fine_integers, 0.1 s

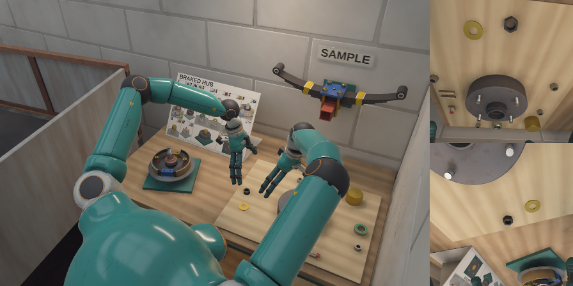R 548 35 162, 3 28 -96, -100 3 -2, 126, tips 0 -87 138, 12 86 139, -12 85 140. L 527 167 157, 10 -25 -96, 95 31 2, 126, tips 0 86 139, 12 -85 140, -12 -86 139. Base. Camera -226 -452 1010, 55 57 -61, 69 -72 -4
54785,3481,16210,-20274,20934,2655,12610,0,-8670,13835,1152,8553,13947,-1152,8509,13968,52744,16654,15706,17060,23459,-2151,12610,0,8640,13875,1151,-8517,13956,-1151,-8568,13925,0,0,0

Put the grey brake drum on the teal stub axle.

55349,1076,15210,-20081,21100,2627,12610,0,-8632,13812,1152,8561,13938,-1151,8599,13964,53521,14278,14806,17271,23318,-2181,12610,0,8629,13881,1151,-8552,13938,-1151,-8565,13908,-2,1,0
